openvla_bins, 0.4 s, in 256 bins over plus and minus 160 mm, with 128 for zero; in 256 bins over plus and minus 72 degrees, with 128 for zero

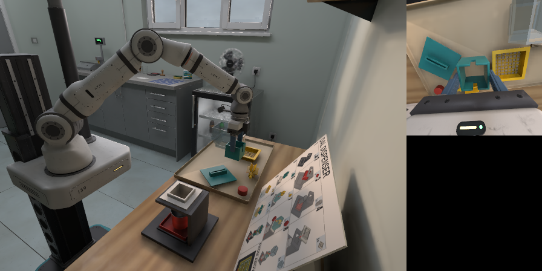R 141 43 875, -3 91 42, 52 -34 78, 65. Base. Camera 1322, 4 -91 -42

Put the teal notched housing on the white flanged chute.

101 109 65 126 176 150 129 128 128 128
